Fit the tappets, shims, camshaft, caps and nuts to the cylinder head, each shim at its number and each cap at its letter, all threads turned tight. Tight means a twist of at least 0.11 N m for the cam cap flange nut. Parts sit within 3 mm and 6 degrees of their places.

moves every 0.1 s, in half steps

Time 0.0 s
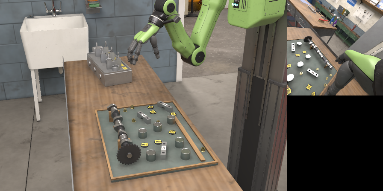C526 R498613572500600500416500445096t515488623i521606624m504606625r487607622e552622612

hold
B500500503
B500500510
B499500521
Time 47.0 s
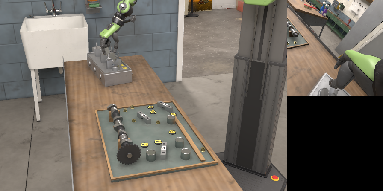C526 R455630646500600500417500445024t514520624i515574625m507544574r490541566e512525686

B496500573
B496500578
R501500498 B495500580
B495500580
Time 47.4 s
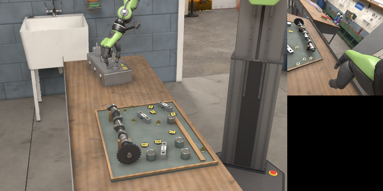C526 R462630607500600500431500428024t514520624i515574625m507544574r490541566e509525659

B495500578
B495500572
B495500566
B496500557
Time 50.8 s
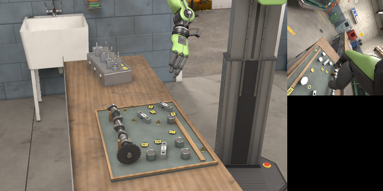C526 R524617546462592488513493401030t515516624i515577625m507544574r490541566e517516617

R503510500e501510498
R503524500e499526502
R500538500e499540502
R498548499e504540493
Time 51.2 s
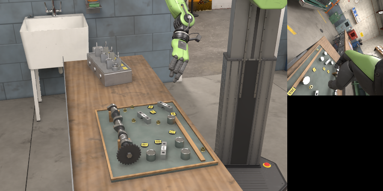C526 R524623546462592489513493401030t515516624i515577625m507544574r490541566e518521616

R500558500e506540484
R501556498e506542487
R501552498e502542494
R501550498e501544496
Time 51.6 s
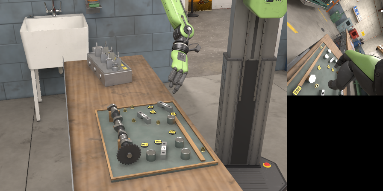C526 R524634547462592490512495401030t515516624i515577625m507544574r490541566e518530614

R501548498e501544498
R501550498e501544498
R501548498e499546502
R501548498e499546502
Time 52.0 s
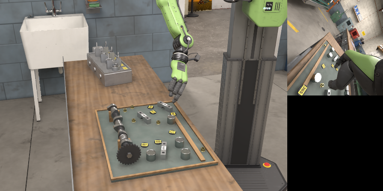C526 R524644546462592490512494401030t515516624i515577625m507544574r490541566e518540614

R501550498e500544500
R501550498e501544498
R501548498e499546502
R501544498e496548507
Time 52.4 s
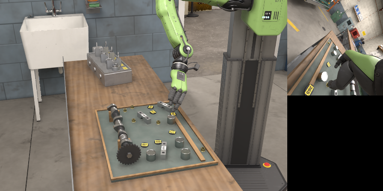C526 R524654546462592490512494401030t515516624i515577625m507544574r490541566e518550614

R500536500e493550518
R500524500e494536513
R502510501e498516506
hold
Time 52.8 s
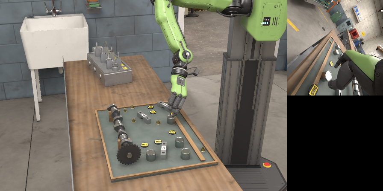C526 R524658546462592488513493401030t515516624i515577625m507544574r490541566e518557616

hold
hold
hold
R497504503
R496510505503502500500
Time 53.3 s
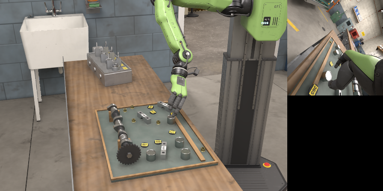C526 R524658546462592488513493401030t515516624i515577625m507544574r490541566e517557617

R496516502505502497500
R498522499510502495500
R500522497508504497500
R501520498507508498500
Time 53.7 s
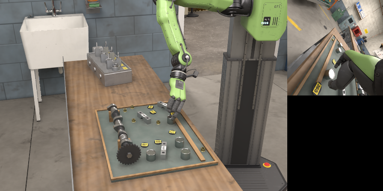C526 R524663547464593494510498401030t515516624i515577625m507544574r490541566e520556610

R501518498503510500500
R501514498503508500500
R501508498
R500504500500502500500
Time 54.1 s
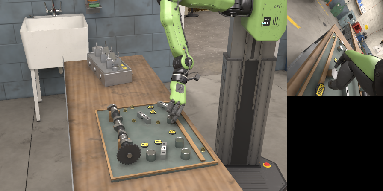C526 R524665547464593498505500400030t515516624i515577625m507544574r490541566e524555603

hold
hold
hold
Rt500509500i500492500
Rt500512500i500488500
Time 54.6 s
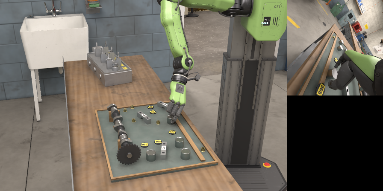C526 R524666547464593498504500400028t515518624i515576625m507544574r490541566e524555603

Rt500512500i500488500
Rt500503500i500496499r500500499
Rt500508498i501491497m500500498r500500497
Rt501515496i502485495m500500497
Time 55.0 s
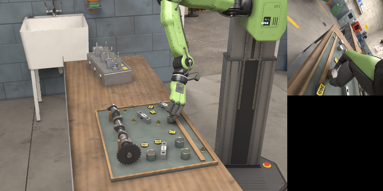C526 R524666547464593498504500400017t515525624i515569626m507544574r490541566e524555603

Rt501516496i502485496r500500497
Rt501517496i502485496m500500497r500500497
Rm500500497
Rm500500497r500500497
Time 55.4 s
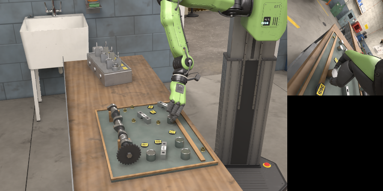C526 R524666547464593498504500400015t515526624i515568625m507544569r490541561e524555603

Ri502484496m500500497r500501497
hold
Rt502516496m500500497r500501497
R502498501
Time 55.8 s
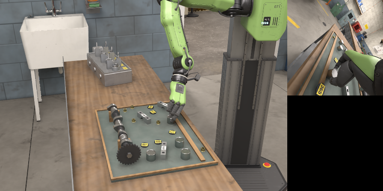C526 R524666547464593498505500400015t515526624i515568625m507544566r490542558e524555603

Rm500500497r500501498
hold
hold
R500496500m500501499r500501499
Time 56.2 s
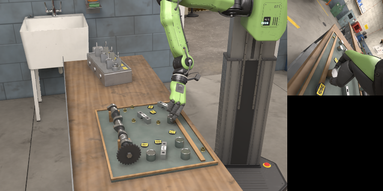C526 R524666547464593498505500400015t515526624i515568625m507544564r490543556e524555603

R500490500e499490502
R500478500e501478498
R500464500e501464498
R502454501e497458503
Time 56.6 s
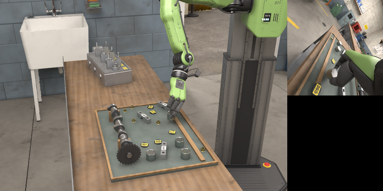C526 R524660547464593498505500400016t515526624i515568625m507545563r490543556e524551603

R502446501e494454510
R500442500e493454515
R500444500e495454512
R500448500e496454507
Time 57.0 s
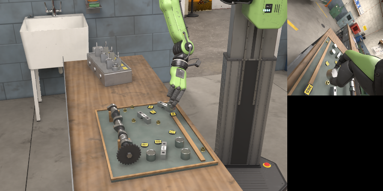C526 R524649547465593497505498400016t515526624i515568625m507545563r490543556e522541605

R500450500e499454502
R501452498e501454498
R502450501e500454500
R502452501e499456502
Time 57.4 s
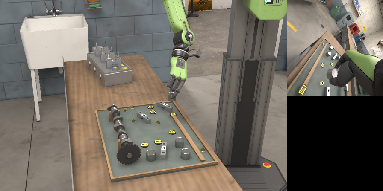C526 R524639547464593497505498400016t515526624i515568625m507545563r490543556e522531605

R500452500e501454498
R500452500e501454498
R500452500e500454500
R502450501e499456502
